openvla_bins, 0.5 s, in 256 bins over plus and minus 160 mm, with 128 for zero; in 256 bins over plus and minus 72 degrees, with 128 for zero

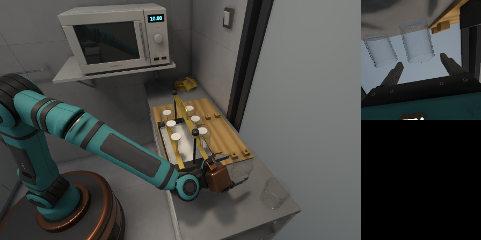R 210 179 635, 89 -16 43, -44 -55 71, 96. Base. Camera 1420, -3 -78 -63

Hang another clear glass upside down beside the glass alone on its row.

146 131 141 128 128 128 223 128 128 128
